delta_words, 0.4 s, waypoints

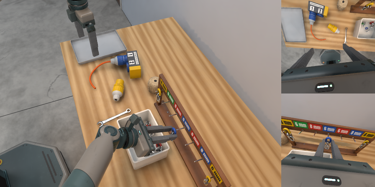R 115 729 376, 83 46 32, 37 0 -93, 26. L -213 580 706, 0 100 0, 55 0 -84, 128. Camera 900, 0 79 61, 100 0 0

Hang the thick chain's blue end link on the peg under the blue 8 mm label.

R right 32 up 1 near 101 tipaway 0 close 26 L right 0 tipaway 0
